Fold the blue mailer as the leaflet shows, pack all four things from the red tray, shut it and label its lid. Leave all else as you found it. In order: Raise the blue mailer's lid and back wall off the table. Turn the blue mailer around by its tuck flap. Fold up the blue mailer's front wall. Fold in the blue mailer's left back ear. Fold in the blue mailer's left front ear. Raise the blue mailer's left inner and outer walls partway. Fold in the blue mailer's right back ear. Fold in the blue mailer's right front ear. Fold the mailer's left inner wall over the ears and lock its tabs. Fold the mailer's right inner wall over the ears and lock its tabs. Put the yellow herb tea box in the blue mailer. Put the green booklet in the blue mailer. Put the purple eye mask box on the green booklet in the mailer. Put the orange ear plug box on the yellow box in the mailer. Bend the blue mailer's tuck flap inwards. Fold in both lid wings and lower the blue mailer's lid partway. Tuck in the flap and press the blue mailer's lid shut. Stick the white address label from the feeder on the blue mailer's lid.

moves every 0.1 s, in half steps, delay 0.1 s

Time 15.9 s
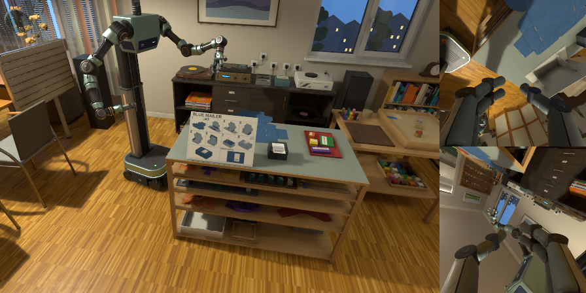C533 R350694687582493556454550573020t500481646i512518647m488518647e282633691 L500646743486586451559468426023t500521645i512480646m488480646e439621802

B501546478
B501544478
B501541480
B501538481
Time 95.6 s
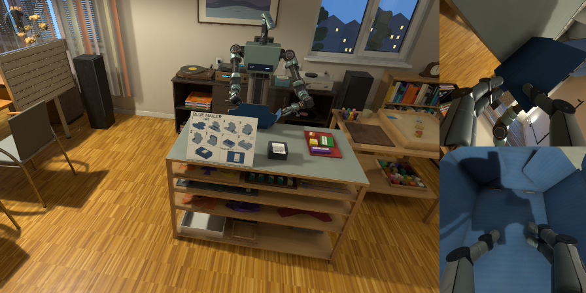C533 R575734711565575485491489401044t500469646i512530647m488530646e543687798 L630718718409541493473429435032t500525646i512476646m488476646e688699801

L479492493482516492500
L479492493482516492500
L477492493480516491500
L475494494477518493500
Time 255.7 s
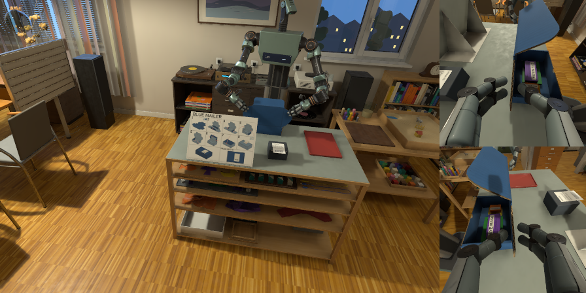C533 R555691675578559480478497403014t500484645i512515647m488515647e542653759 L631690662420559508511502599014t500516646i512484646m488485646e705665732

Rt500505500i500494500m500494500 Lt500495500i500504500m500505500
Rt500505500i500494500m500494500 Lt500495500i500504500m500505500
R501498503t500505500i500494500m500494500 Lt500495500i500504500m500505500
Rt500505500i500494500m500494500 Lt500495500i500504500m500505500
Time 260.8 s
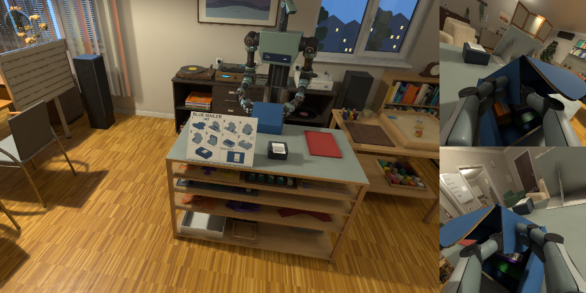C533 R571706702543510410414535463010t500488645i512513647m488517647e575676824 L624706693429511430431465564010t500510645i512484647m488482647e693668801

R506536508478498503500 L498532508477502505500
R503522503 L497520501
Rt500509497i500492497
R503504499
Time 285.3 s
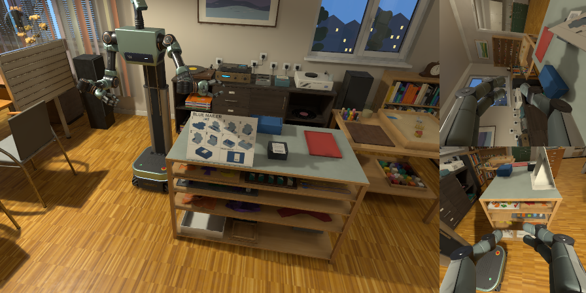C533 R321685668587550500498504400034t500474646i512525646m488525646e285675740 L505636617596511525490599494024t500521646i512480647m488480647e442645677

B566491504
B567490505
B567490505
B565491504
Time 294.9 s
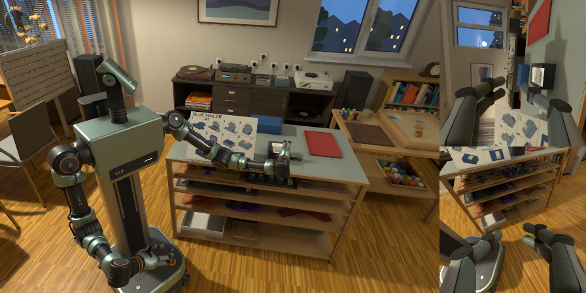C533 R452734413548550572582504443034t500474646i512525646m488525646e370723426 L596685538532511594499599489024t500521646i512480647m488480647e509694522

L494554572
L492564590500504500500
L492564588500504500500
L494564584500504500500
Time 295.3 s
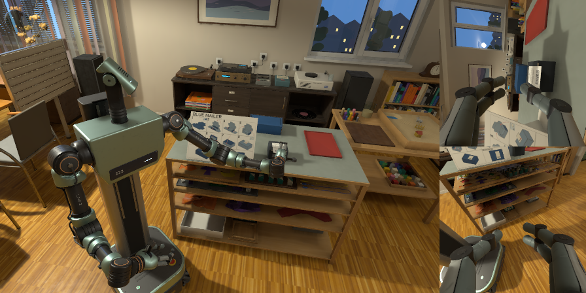C533 R452734413548550572582504443034t500474646i512525646m488525646e369723426 L595696552534510593499599489024t500521646i512480647m488480647e506697534

L494558576
L493534548
L495510515
hold
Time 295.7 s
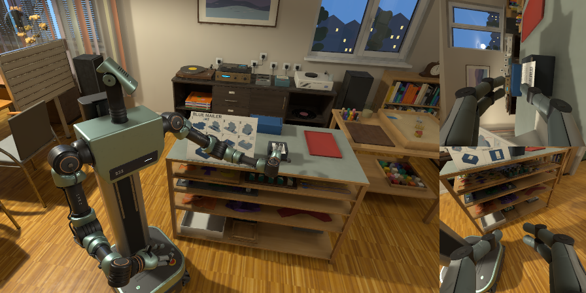C533 R452734413548550572582504443034t500474646i512525646m488525646e370723426 L595707566536510593499599489024t500521646i512480647m488480647e503697547

hold
hold
hold
L496526499501502498500
L495554496
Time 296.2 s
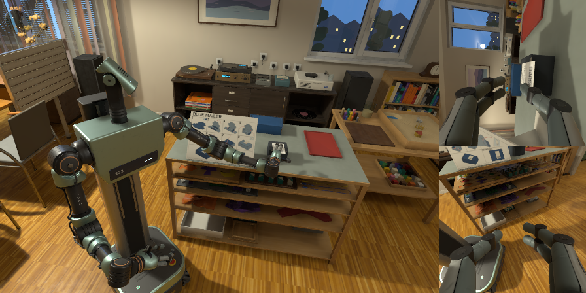C533 R452734413548550572582504443034t500474646i512525646m488525646e370723426 L595707565536510593499599489024t500521646i512480647m488480647e502698547

L496560499500502500500
L501548509
L508532526
L512514540
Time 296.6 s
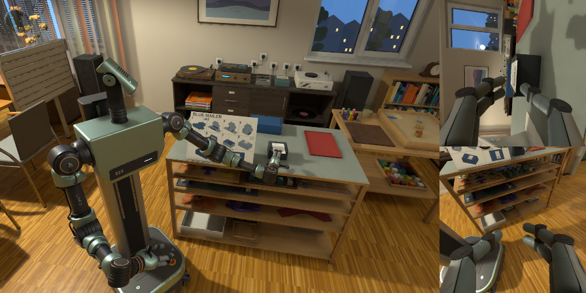C533 R452734413548550572582504443034t500474646i512525646m488525646e370723426 L595720566537510592499599490024t500521646i512480647m488480647e501700543

L514502542
L512498540
L511496531
L506496521
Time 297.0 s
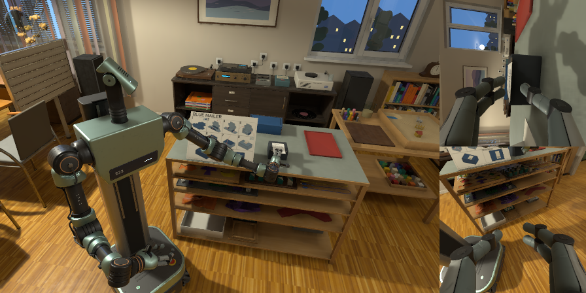C533 R452734413548550572582504443034t500474646i512525646m488525646e370723426 L598721574537510592499599490024t500521646i512480647m488480647e503698545

L501496511
L499496504
hold
hold
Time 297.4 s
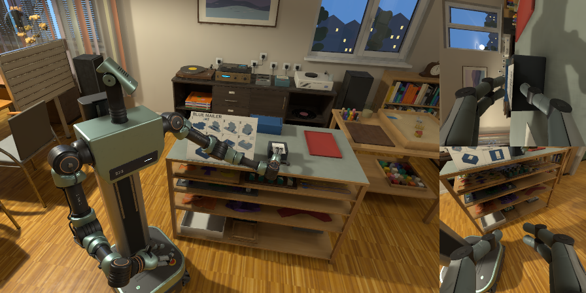C533 R452734413548550572582504443034t500474646i512525646m488525646e370723426 L599721577537510592499599489024t500521646i512480647m488480647e503697546

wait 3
L498496499
hold
hold
L496496499
Lt500496500i500505500m500505500
Lt500495500m500506500
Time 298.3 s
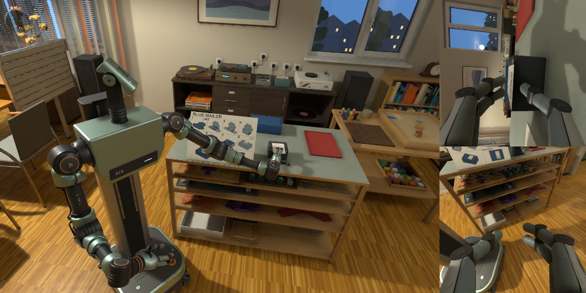C533 R452734413548550572582504443034t500474646i512525646m488525646e370723426 L599721577537510592499599489024t500521646i512480647m488480647e503697546

Lt500495500i500505500m500506500
Lt500495500i500506500m500506500
Lt500495500i500505500m500506500
Lt500495500i500506500m500506500
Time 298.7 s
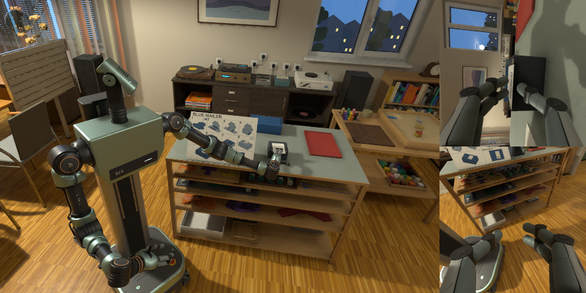C533 R452734413548550572582504443034t500474646i512525646m488525646e370723426 L599721577537510592499599489011t500515646i512486647m488487647e503697546

Lt500495500i500506500m500506500
Lt500495500i500506500m500506500
Lt500495500i500506500m500505499
Lt500499500i500501500m500503499
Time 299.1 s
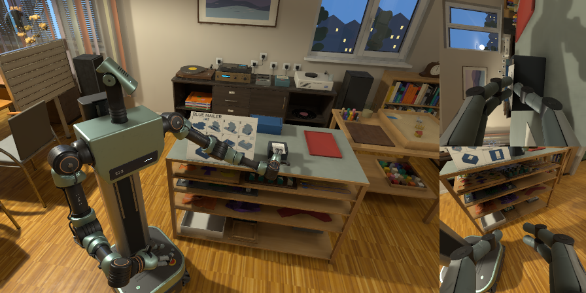C533 R452734413548550572582504443034t500474646i512525646m488525646e370723426 L599720577537510592499599489000t500509646i512492647m488492648e503697546

L497498501t500496498i500503498m500506497
Lt500491495i500507496m500510495
Lt500486492i500511494m500513493
Lt500487493i500510495
L497494497i500510495m500513494
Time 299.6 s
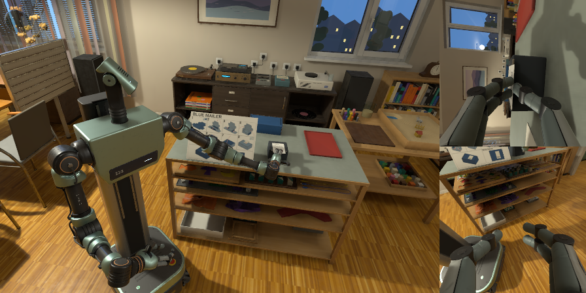C533 R452734413548550572582504443034t500474646i512525646m488525646e370723426 L599721577537510592499599490000t500507644i512494646m488494647e503697546

L496488494
L495480490
L495470484
L493456475
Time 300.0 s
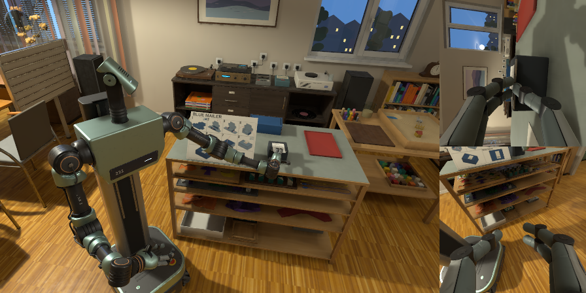C533 R452734413548550572582504443034t500474646i512525646m488525646e370723426 L599718576537510592499599489000t500507644i512494646m488494647e503697547

L493446477
L495438482
L497428484
L497422491
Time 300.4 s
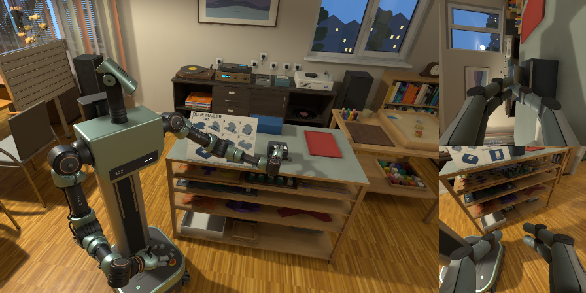C533 R452734413548550572582504443034t500474646i512525646m488525646e370723426 L599707571537510592499599489000t500507644i512494646m488494647e504695549

L495426496
L496454501
hold
hold
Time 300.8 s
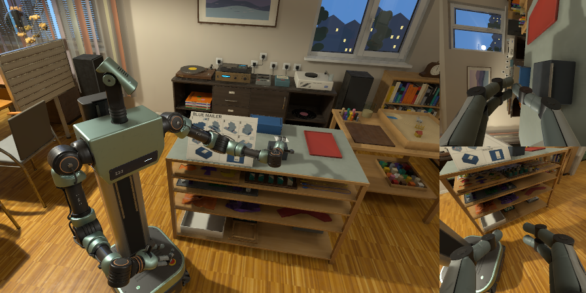C533 R452734413548550572582504443034t500474646i512525646m488525646e370723426 L598695570537510592499599489000t500507644i512494646m488494647e506691552

hold
R499490485503506503500t500501499 L492490453491508516500
R499480470506512508500t500505499i500497500m500498500 L489486406481516532500
R500476462505514510500t500502500i500498500 L486490382477520537500
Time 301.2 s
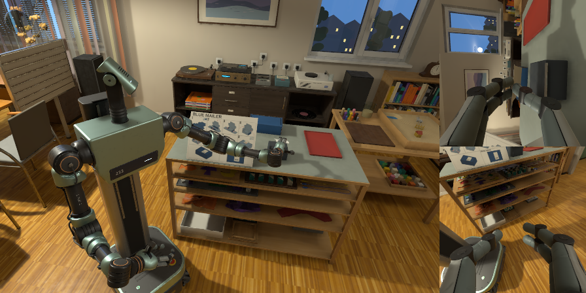C533 R452733411549550571580506441033t500475645i512525646m488525646e369723425 L598695564539518590490598485000t500507644i512494646m488494647e506691552

R500476460505514510500t500504499i500497499m500497499 L486502382478522535500
R502476463508514509500t500499500i500499500m500499500 L485510384479524533500
R502476467508514509500 L483512385481524532500
R500474466506514508500i500501501 L481512382482526530500
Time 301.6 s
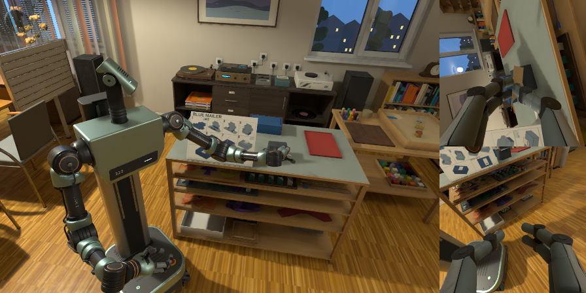C533 R453728403552550569573515433028t500477645i512522646m488523646e369721418 L596697538546543578462589474000t500507644i512494646m488494647e508694539

R501476465505514510500 L480512382481526527500
R502476463505514510500 L478514379481526525500
R501476465508514509500 L478512381484528524500
R501476465508514509500 L478512381482530522500
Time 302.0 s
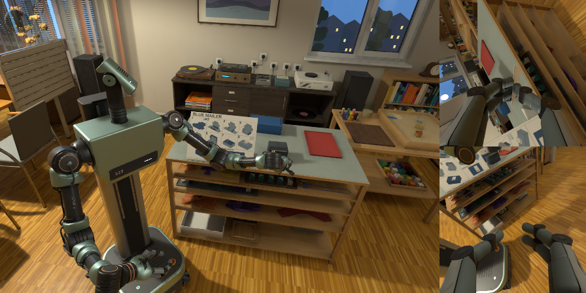C533 R454723394556552565563525426030t500476645i512523647m488523646e368718410 L591701508549564559437573473000t500507644i512494646m488494647e507697519

R500476466506514508500 L476512385483530520500
R501476465505516510500 L475512383483530520500
R501476465505514510500 L473510382483532520500
R503474465505514510500 L472506379482534517500
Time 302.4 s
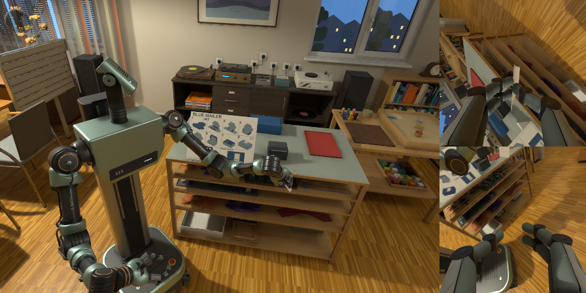C533 R455718387559553561554531422030t500476645i512523647m488523646e368716405 L587704485550576542424561480000t500507644i512494646m488494647e505696508

R502476467506514508500 L472504386482532515500
R500476466508514509500 L469502387483532513500
R500476466508514509500 L468500386484534512500
R502476467505514510500 L466498386482536511500
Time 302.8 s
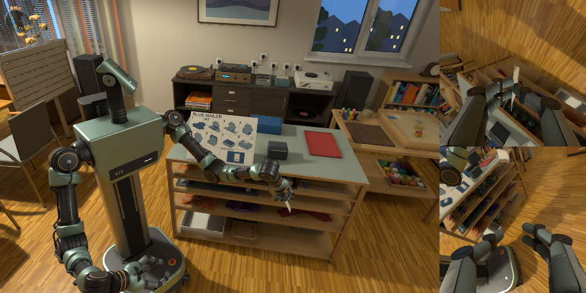C533 R455713379561554558543539419030t500476645i512523647m488523646e369712400 L581705459548585520414550493000t500507644i512494646m488494647e501694495

R503476465505514510500 L463496387482536511500
R503476465505514510500 L463494389482536509500
R502476467506514508500 L460490390483536507500
R502476467506514508500 L457486392482536505500
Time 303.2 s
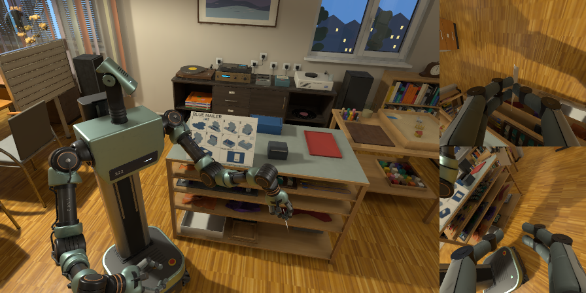C533 R456709371563556554531545416030t500476645i512523647m488523646e370708394 L573705433544590496411544511000t500507644i512494646m488494647e498690485

R502476467505514510500 L455482393480538504500
R502476467505514510500 L454478397480538504500
R503474465505514510500 L451474398479538501500
R501474465505514510500 L448470401479540500500
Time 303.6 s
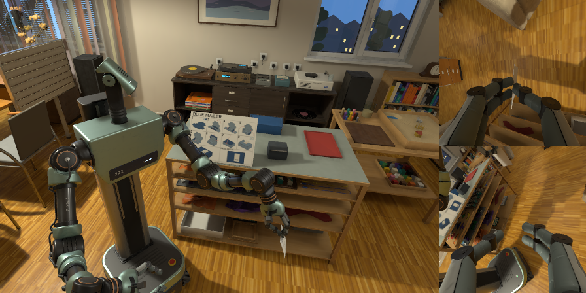C533 R457704363564559550519551416030t500476645i512523647m488523646e373704390 L564701409537589472415544529000t500507644i512494646m488494647e494687477

R500474466505516510500 L446466402477540499500
R502476467506514508500 L444458408478538497500
R504476468506514508500 L440450413476540496500
R504476468507514511500 L437442416474540496500
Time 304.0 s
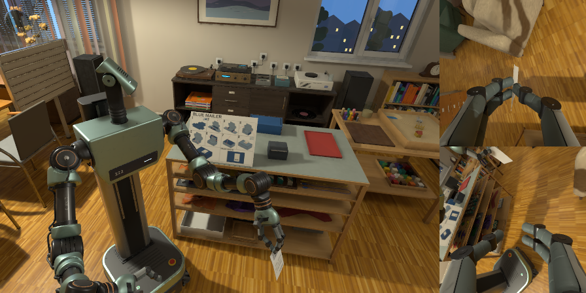C533 R458698354565561545504556417030t500476645i512523647m488523646e376697384 L550692384524580446429553547000t500507644i512494646m488494647e489681469

R504476470507514511500 L437440421475538494500
R504474468505514510500 L432434425473540491500
R502474467505514510500 L426430430471542491500
R502474467506514508500 L426428442472540489500
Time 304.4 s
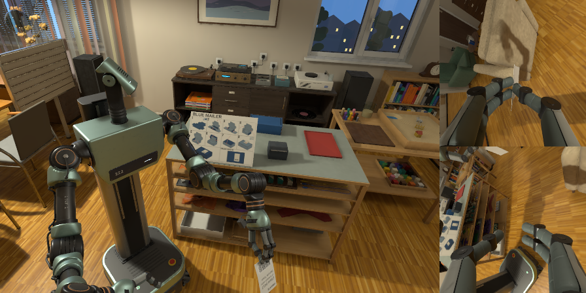C533 R459694347564564542493560420030t500476645i512523647m488523646e379693381 L537680369512569429445564554000t500507644i512494646m488494647e487678466

R502474467506516508500 L422422447470540488500
R502476467505514510500 L421422458468538488500
R504476468505514510500 L419422465466538487500
R504474468505514510500 L417422477464538486500
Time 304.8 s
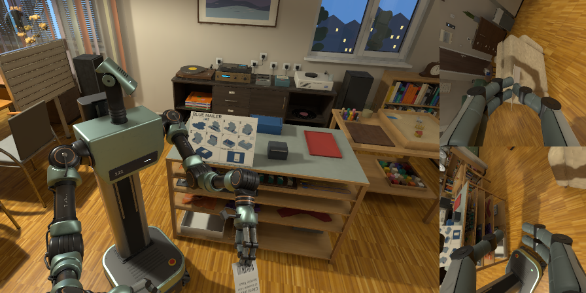C533 R459689339564567538480563425030t500476645i512523647m488523646e382686378 L520663357494551414468581550000t500507644i512494646m488494647e484675462

R504474470505514510500 L418422488465536484500
R504474468505514510500 L417420496465534484500
R504474468505516510500 L414420506465534484500
R502476467505514510500 L417426517463532486500
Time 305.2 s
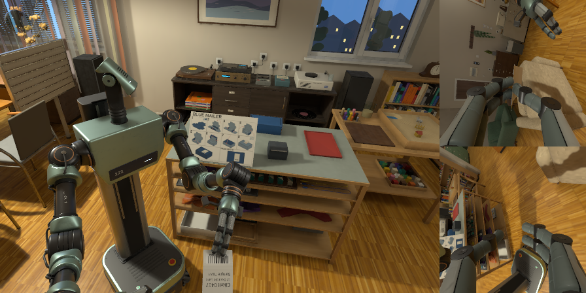C533 R461684331563570534466564431030t500476645i512523647m488523646e387675374 L499643354473527408492595530000t500507644i512494646m488494647e478676459

R504476470505514510500 L423432523464530486500
R504484482 L452456518478520491500
L482484509
R499498504
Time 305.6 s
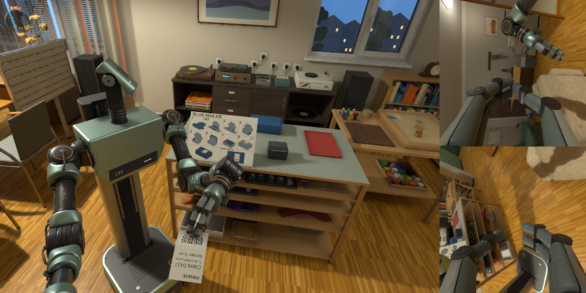C533 R461681326561572532459564435030t500476645i512523647m488523646e390668372 L488634356461514409502599514000t500507644i512494646m488494647e475677459

L501498504499500502500
L501498504
hold
hold
